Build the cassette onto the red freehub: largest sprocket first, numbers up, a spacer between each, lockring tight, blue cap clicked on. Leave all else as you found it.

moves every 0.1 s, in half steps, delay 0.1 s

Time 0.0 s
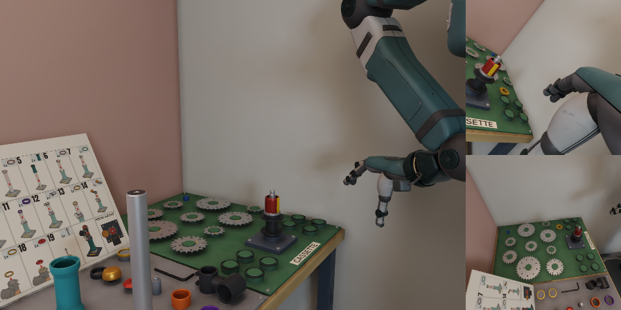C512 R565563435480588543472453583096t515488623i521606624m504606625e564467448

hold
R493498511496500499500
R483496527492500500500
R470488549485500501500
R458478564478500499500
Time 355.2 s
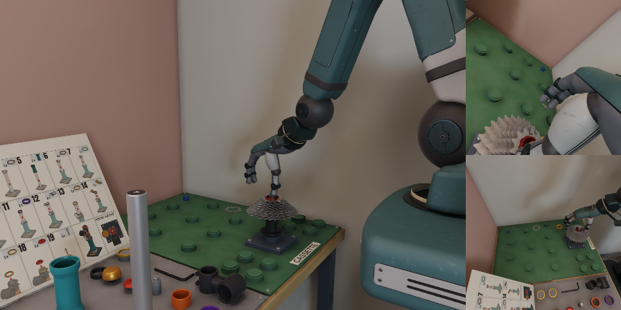C512 R516564466494600508443490582070t515504625i521589626m504590625e565439403

R521504497488504491500
hold
hold
hold
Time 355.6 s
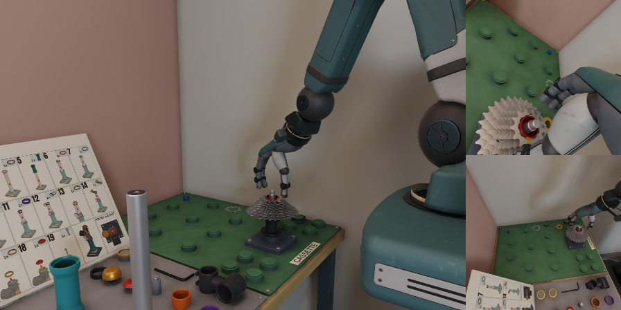C512 R520565465500600500445500583070t515504625i521589626m504590625e566439403

R508486500495502497500
R517474498489504493500
R528476496484506490500
R534486494478508487500
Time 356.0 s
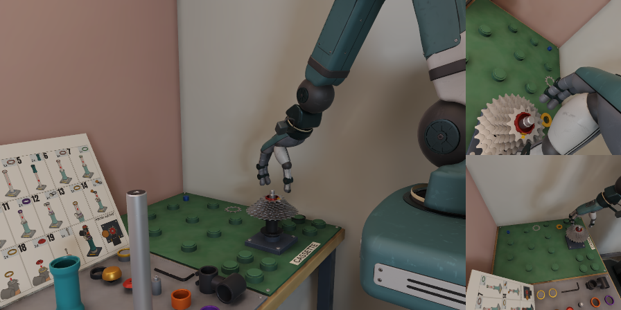C512 R524561464504600493447508585070t515504625i521589626m504590625e569437399

R536492494476508486500
R534496496480506487500
R521510497488504491500
R508524500
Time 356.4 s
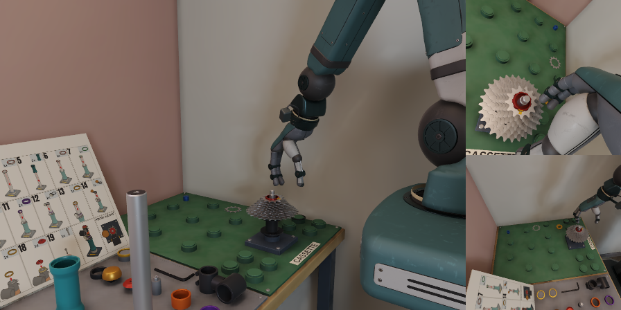C512 R530561462511597479453524585070t515504625i521589626m504590625e570437399

R501526502
R501520502
R502512500
R500508500
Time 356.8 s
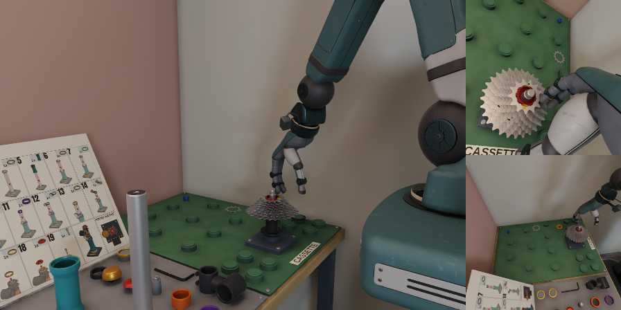C512 R530565462512597479453524585070t515504625i521589626m504590625e568438403

hold
R500500500500500500500
R502492500
R500486502
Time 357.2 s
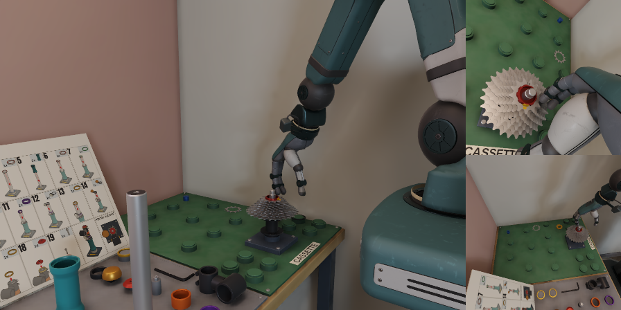C512 R530565462512597479453524585070t515504625i521589626m504590625e568438403

R493486503505498503500
R483492504511496507500
R472500506516494510500
R464506506522492513500
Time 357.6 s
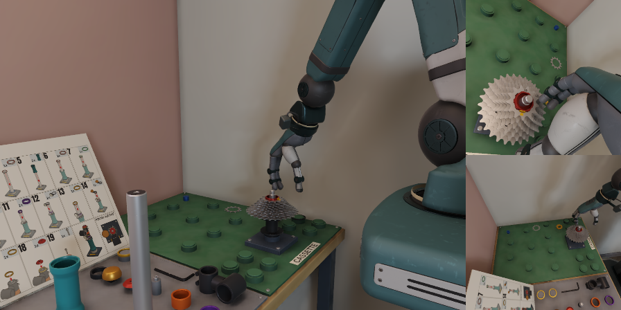C512 R527564464508599486450516585070t515504625i521589626m504590625e568438401

R464508504524492514500
R469506503520494513500
R479504501510496509500
hold
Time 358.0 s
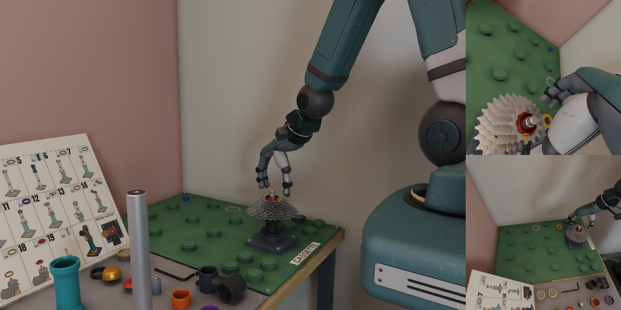C512 R520565465500600500445500584070t515504625i521589626m504590625e566439403

hold
hold
R503484503500500500500t500511500i500489500m500488500
R507468512502502500500
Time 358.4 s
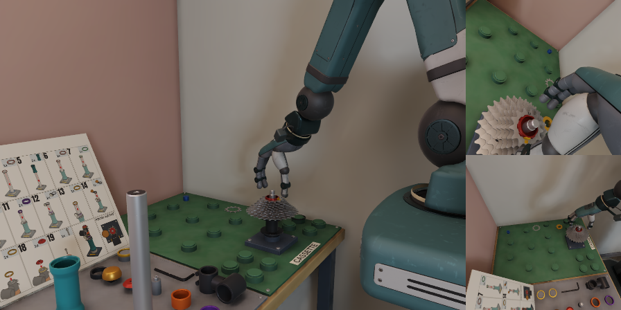C512 R520564465500600500445500584066t515506625i521587626m504587626e567438402

R524470538502508499500t500510500i500490500m500494500
R539484562500514498500t500507499m500498499
R547496581501516496500t500502500m500498500
R554502584503516497500t500506499i500494499m500495499
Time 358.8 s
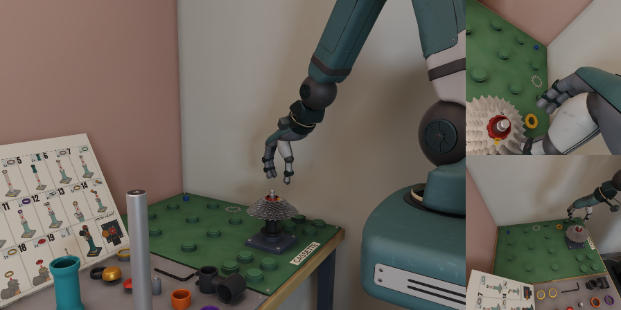C512 R527560477502600501453500588046t515517624i521577626m504579625e568438403

R553520580505514497500t500499500i500500499m500498500
R549540573505512497500i500501500
R539566560503506495500
R532584546503504495500
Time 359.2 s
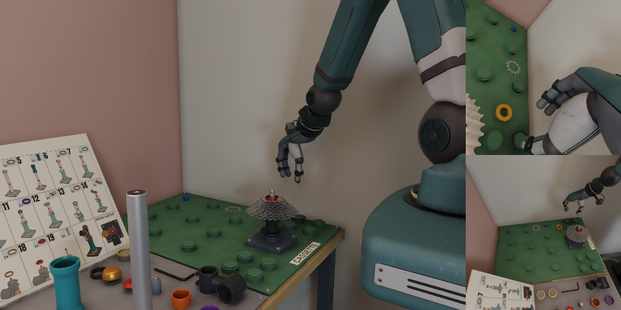C512 R537568492504600503460499592045t515517624i521577625m504577625e567444417

R526588537
R522582530503502497500
R517562522
R513542515502500499500
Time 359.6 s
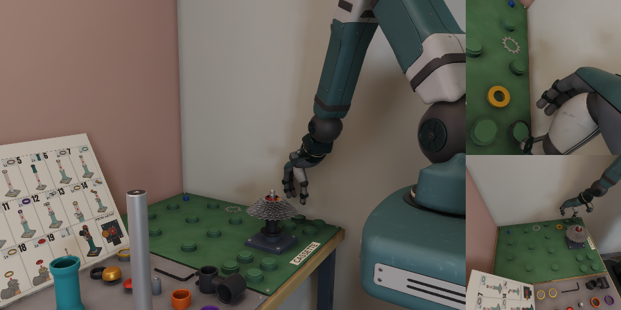C512 R541585498507600504461499592045t515517624i521577626m504577625e564453433

R506520508
R503508503
hold
hold
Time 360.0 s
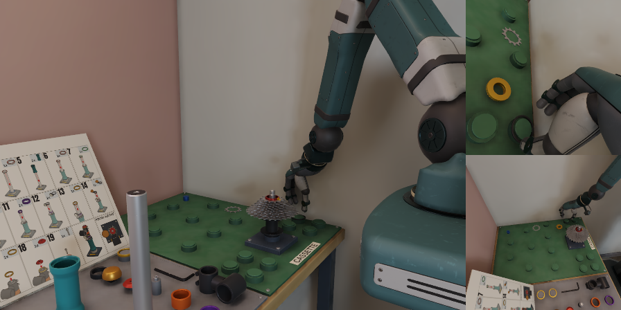C512 R542587500507600505461499592045t515517624i521577626m504577625e564456436

hold
R500514500500498498500
R498530501501496496500
R498534501501496496500
R500530502500496498500
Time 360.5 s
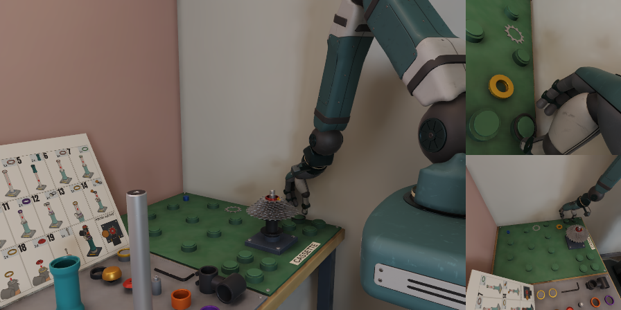C512 R542591500509600505460499591045t515517624i521577626m504577625e562459439

R500524500
R500518500
R500510500
hold
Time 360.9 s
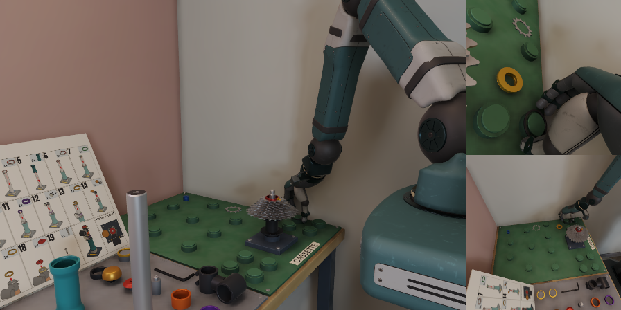C512 R542596500509599505459499591045t515517624i521577626m504577625e562462442

hold
Rt500505500i500495500m500495500
hold
Ri500494500
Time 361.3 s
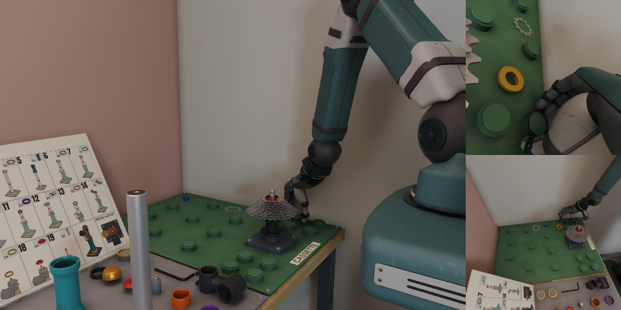C512 R542596500509599505459499591039t515520624i521574626m504573625e562462442

Rt500504500i500494500m500495500
Rt500501500i500499500m499500500
Rt500505499i500497499m500499500
hold
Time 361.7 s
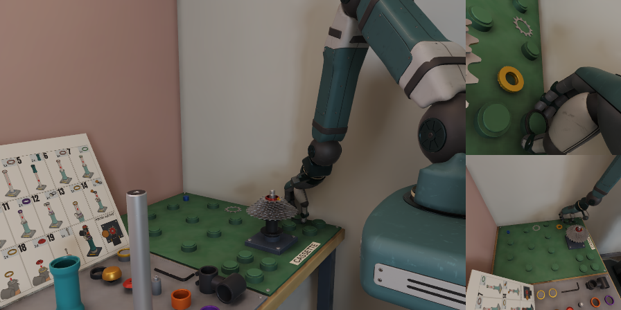C512 R542596500509599505459499591037t515520624i522572626m504572625e562462442

Rt500506499i499496499m501498499
hold
hold
R500490500m500498500
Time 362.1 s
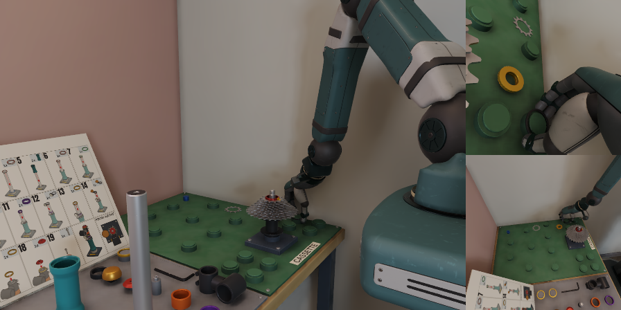C512 R542596500509599505459499591036t515521624i521571625m504572625e562462442

R500476500
R497460495
R494448488500498500500
R485434476500494500500
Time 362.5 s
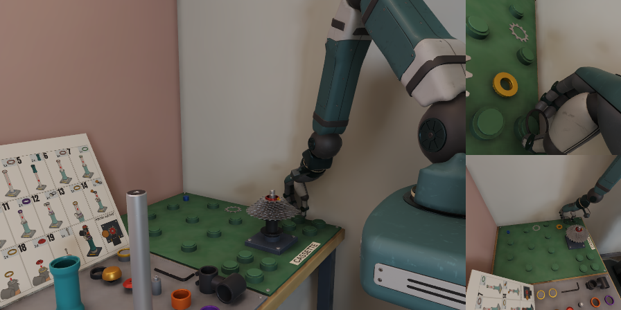C512 R541588499509599505458499591036t515521624i521571625m504572625e563456436

R474422461500492500500
R469416450500490500500
R466416445500488500500
R464420444498486500500
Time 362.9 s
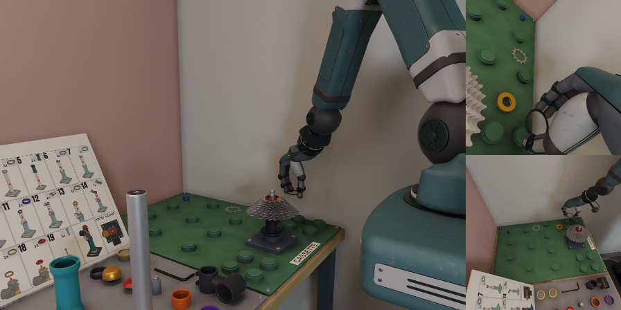C512 R535571489509599507451498587036t515521624i521571625m504572625e565444419

R462426444498486500500
R462448442500486500500
R462470442500484500500
R462488444498484500500
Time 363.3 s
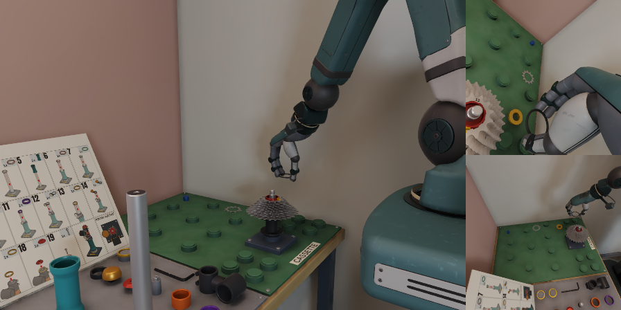C512 R528560477508599508442498582036t515521624i521571625m504572625e568438403

R462498444498484500500
R463508446500486502500
R468516454500488502500
R479524468498492500500
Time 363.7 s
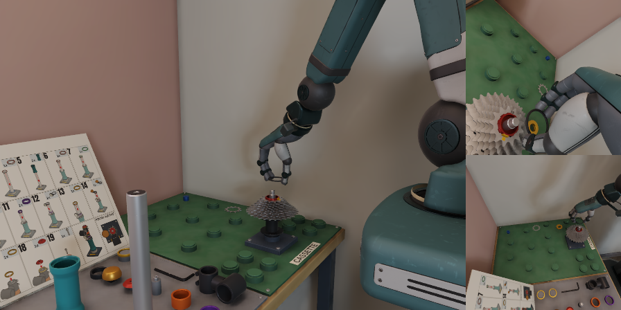C512 R521561467507599508434499575036t515521624i521571625m504572625e568438400

R489530485498496500500
R495534495500498500500
R497530497
R498518500
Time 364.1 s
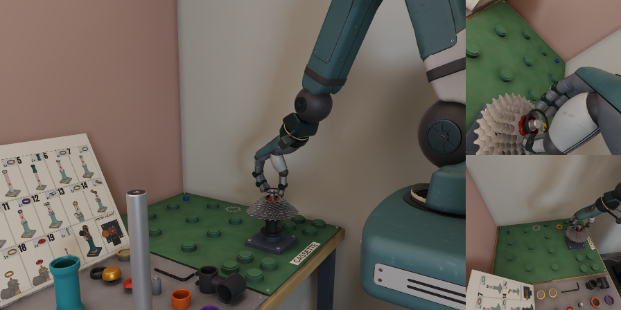C512 R520567465507599508432499574036t515521624i521571625m504572625e564439404

R500506500
hold
hold
R500502500
R500506500
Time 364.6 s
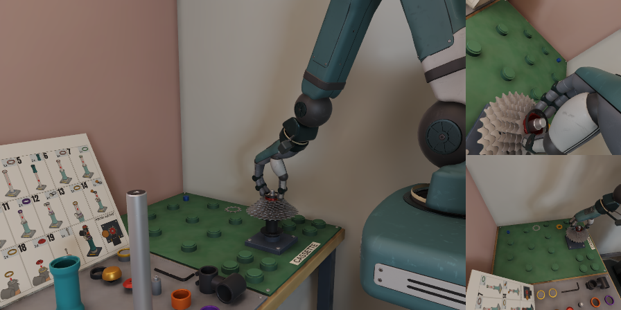C512 R520568465507599508432499574036t515521624i521571625m504572625e563440405

R500504500
hold
hold
Rt501504500i500497500
Rt500501500i500499500m500499500
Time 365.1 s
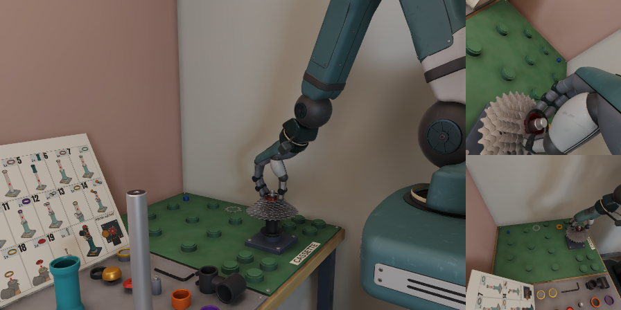C512 R520569465507599508432499574036t515521624i521571625m504572625e563440405

Rt500499500i500501500m500501500
Rt500497500i500503500m500503500
Rt500495500i500505500m500506500
Rt500494500i500507500m500506500
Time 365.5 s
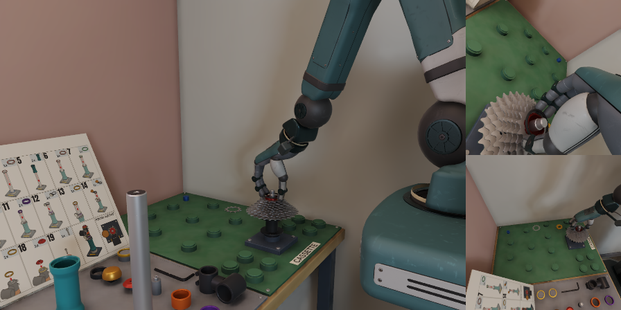C512 R520569465507599508432499574040t515519624i521573625m504574625e563440406

Ri500507500
Rt500499500i500503500
R500498500
Ri500499500
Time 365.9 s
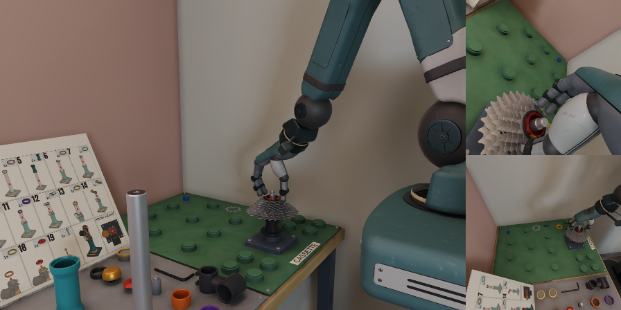C512 R520569465507599508432499574050t515514624i521580626m504579626e563440406

hold
hold
R500484500t500490500i500510500m500510500
R499466504500502500500
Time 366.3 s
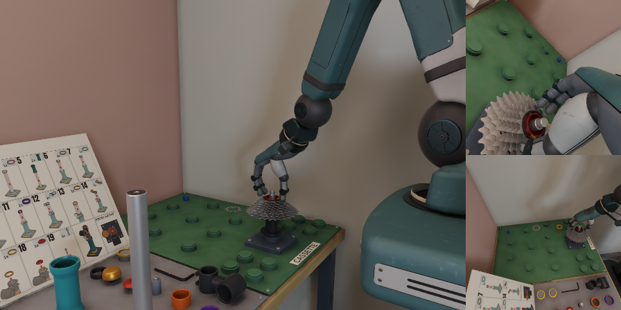C512 R520568465507599508432499574053t515513624i521581626m504581626e564439404

R493456523498506501500
R485458548497510503500
R474478576495512503500
R468500593495514505500m500501500
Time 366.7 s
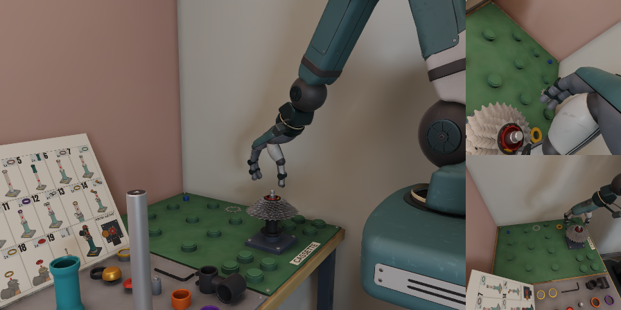C512 R516560474506600505437500578069t515505624i521589626m504589625e565439404

R467522599497514505500
R468538595499512506500
R470550587499510504500
R470556585499510504500
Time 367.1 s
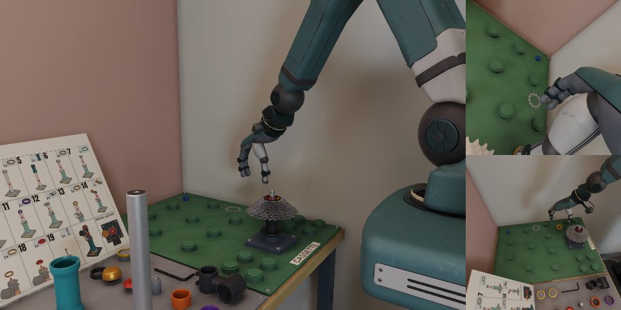C512 R509567494503600502445500583070t515505624i521589626m504589625e556448421

R470560585499508504500
R469560583499508504500
R469558579499506504500
R473554574500506502500
